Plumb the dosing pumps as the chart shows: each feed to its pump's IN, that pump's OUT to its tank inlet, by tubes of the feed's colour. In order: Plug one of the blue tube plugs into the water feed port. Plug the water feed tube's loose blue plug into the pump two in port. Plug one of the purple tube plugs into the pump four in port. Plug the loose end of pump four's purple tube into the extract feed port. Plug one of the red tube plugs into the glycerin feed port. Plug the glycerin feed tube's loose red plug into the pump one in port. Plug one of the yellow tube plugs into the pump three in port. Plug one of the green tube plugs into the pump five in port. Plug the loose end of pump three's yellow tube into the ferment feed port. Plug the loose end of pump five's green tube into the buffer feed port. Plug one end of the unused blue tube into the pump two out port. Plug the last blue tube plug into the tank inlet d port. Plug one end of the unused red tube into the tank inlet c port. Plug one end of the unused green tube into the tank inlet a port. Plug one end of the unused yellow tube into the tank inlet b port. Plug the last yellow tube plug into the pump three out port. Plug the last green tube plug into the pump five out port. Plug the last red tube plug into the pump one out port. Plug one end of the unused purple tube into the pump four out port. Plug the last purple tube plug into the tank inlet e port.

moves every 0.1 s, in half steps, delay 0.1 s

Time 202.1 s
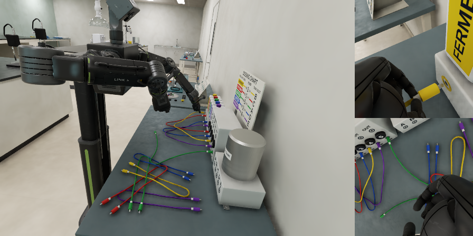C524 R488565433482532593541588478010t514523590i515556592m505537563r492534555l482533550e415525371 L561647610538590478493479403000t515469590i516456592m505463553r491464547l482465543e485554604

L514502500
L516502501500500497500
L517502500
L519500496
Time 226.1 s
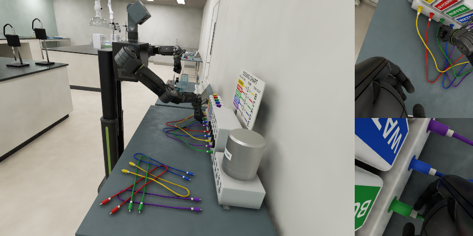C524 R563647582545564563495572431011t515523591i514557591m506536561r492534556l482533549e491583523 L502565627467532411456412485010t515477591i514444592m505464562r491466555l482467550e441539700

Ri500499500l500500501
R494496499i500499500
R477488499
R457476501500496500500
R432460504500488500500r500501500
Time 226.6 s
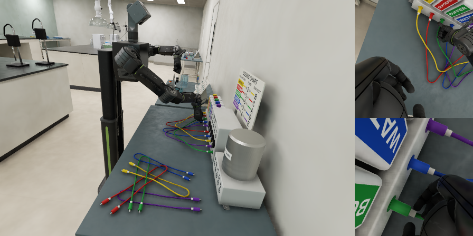C524 R562647582545564563495572431011t514523590i514556591m506536562r492533557l482533550e490584522 L502565627467532411456412485010t515477591i514444592m505464562r491466555l482467550e441539700

R415444504500480500500r500500499
R405436504500474500500e489504429
R400434505501470502500r500500498e490498434
R401432506501470502500r500500499e492496444
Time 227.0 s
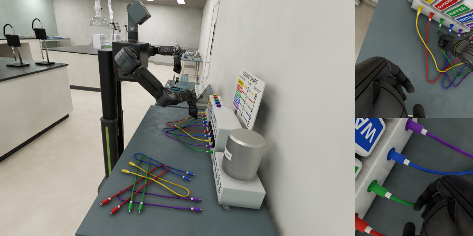C524 R549639583539564566501572430011t514523590i514556591m506536562r492534557l482533550e488586511 L502565627467532411456412485010t515477591i514444592m505464562r491466555l482467550e440539700

R406432506501474502500e501484450
R422444504500482500500e514472461
R448462503e516472474
R473482500501494502500
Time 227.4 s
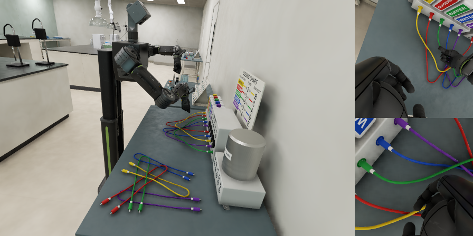C524 R533627585529564571512572431011t514523590i514556591m506536562r492534556l482533550e488584502 L502565627467532411456412485010t515477591i514444592m505464562r491466555l482467550e441539700

hold
hold
hold
hold
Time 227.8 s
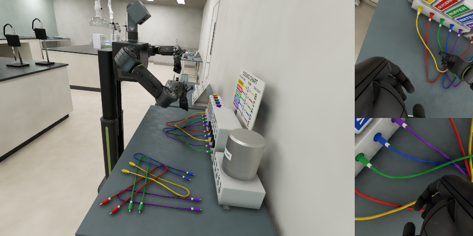C524 R529625585526564572513572432011t514523590i514556591m506536562r492534556l482533550e489582500 L502565627467532411456412485010t515477591i514444592m505464562r491466555l482467550e441539700

R503498498499498496500
R514496495499492488500
R530492491497484475500
R548488485494472460500
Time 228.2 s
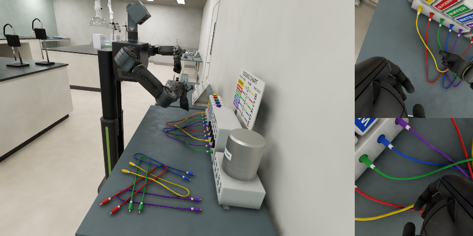C524 R531625585527563573517571432011t514523590i514556591m506536562r492534556l482533550e489582500 L502565627467532411456412485010t515477591i514444592m505464562r491466555l482467550e441539700

R565482481491460445500e499488471
R576472475482446430500e496484463
R580462470471432415500e496480456
R576452468458420403500e494474450
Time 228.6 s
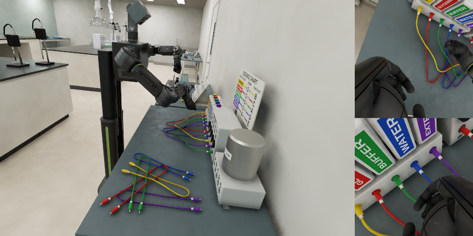C524 R543622582528559575555554437011t514523590i514556591m506536562r492534556l482533550e489579495 L502565627467532411456412485010t515477591i514444592m505464562r491466555l482467550e441539700

R563450465442408391500e491472443
R545452463424396382500e488468438
R520464459403386375500e485464434
R494484450386378370500e480460431
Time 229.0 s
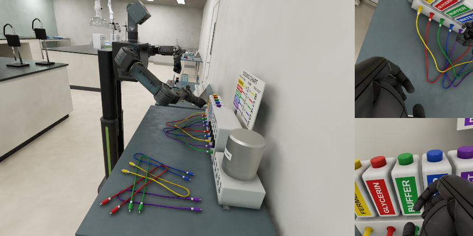C524 R553614576528567568596485475011t514523590i514556591m506536562r492534556l482533550e488574486 L502565627467532411456412485010t515477591i514444592m505464562r491466555l482467550e440539700

R470512438369372368500e476458429
R451544417357366368500
R436576389348362373500
R428602355341356380500
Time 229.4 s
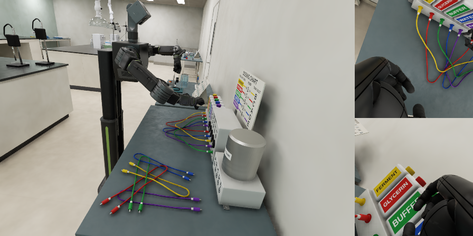C524 R550617564549580536543442570011t514523590i514556591m506536562r492534556l482533550e485567474 L502565627467532411456412485010t515477591i514444592m505464562r491466555l482467550e440539700

R429618317339352394500
R431620282337348410500e455456441
R435610250340348430500e451458444
R440590226343354452500e448460448
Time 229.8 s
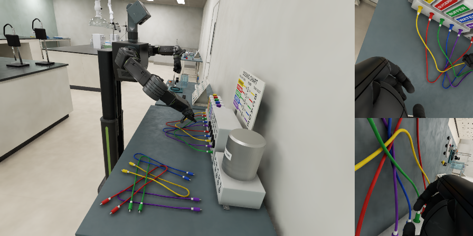C524 R539636533574563521452530582011t514523590i514556591m506536562r492534556l482533550e477559463 L502565627467532411456412485010t515477591i514444592m505464562r491466555l482467550e440539700

R443564214348362476500e450460454
R446532217356374494500e452466460
R449504229365390510500e457468467
R451480252376408522500e457474471
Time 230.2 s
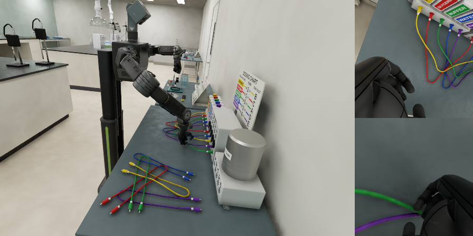C524 R529647486567571522433571479011t514523590i514556591m506536562r492534556l482533550e468553454 L502565626467532411456412485010t515477591i514444592m505464562r491466555l482467550e440539700

R454462280390424529500
R457452315404440531500
R462450350420456530500
R470456389437470525500
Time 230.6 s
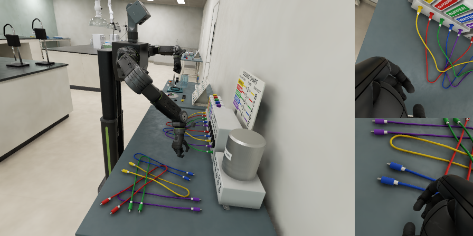C524 R521641449550587499449528418011t514523590i514556591m506536562r492534556l482533550e461548449 L502565626467532411456412485010t515477591i514444592m505464562r491466555l482467550e441539700

R477466423455480520500
R486478456472490513500
R492488479
hold
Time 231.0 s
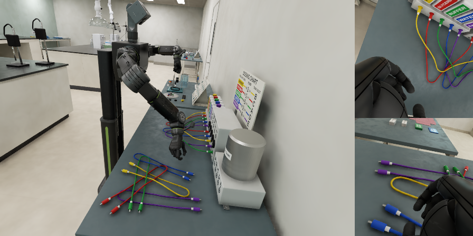C524 R518636435541589482458501409011t514523590i514556591m506536562r492534556l482533550e458547448 L502565626467532411456412485010t515477591i514444592m505464562r491466555l482467550e441539700

hold
hold
R498516501
R498534501
R498548501
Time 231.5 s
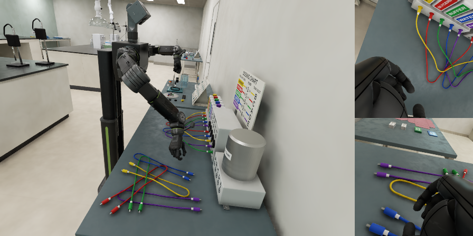C524 R517636435541589481458500409011t514523590i514556591m506536562r492534556l482533550e458547448 L502565626467532411456412485010t515477591i514444592m505464562r491466555l482467550e441539700

R500550503
R497542502
R497530502502498499500
R497516502
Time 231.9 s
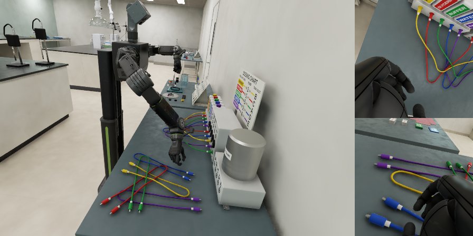C524 R518645435541589481458500409011t514523590i514556591m506536562r492534556l482533550e462551450 L502565626467532411456412485010t515477591i514444592m505464562r491466555l482467550e441539700

hold
hold
hold
R508506494500498500500
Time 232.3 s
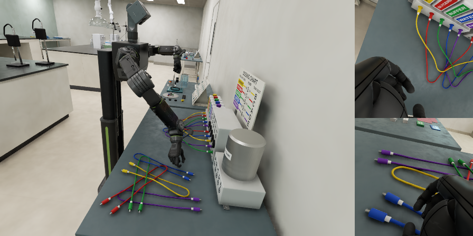C524 R517647435542589482459501409011t514523590i514556591m506536562r492534556l482533550e463552451 L502565626467532411456412485010t515477591i514444592m505464562r491466555l482467550e441539700

R516512488499496498500
R526522484499492498500
R529526482498490501500
R528528485500492500500
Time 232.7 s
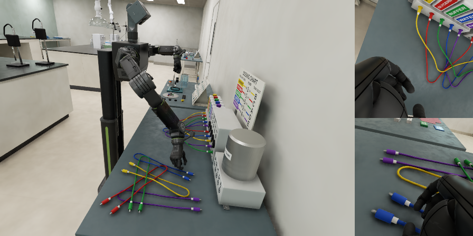C524 R521650434542589483461500408011t514523590i514556591m506536562r492534556l482533550e464554452 L502565626467532411456412485010t515477591i514444592m505464562r491466555l482467550e441539700

R522526487500494500500
R513526494
R505524497t500502500i500497500
R499518498i500498500r500500499
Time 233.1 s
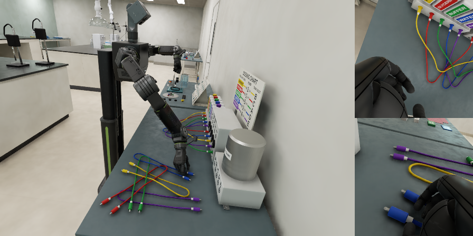C524 R525654432543589484465500406010t514523590i514556591m506536562r492534556l482533550e468557455 L502565626467532411456412485010t515477591i514444592m505464562r491466555l482467550e441539700

R497512500t500506499i501495498m500500499r500500498l500501498
R498506501t500500501i500499500m500500501r500500499l501500500
Rt501503499i501496499m500500499l500500499
Rt500499501i500501501m500500501r500500501l500500501
